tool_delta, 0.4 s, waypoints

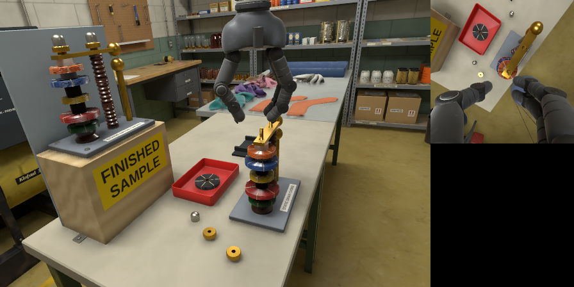R 66 160 499, 0 100 1, 100 0 4, 39, tips 0 -31 176, 15 30 178, -15 30 178. Base. Camera 1306, -3 41 91, 100 8 0

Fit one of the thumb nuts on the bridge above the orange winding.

R441464537501499448500t500500500i500500500m500500500 B500500500
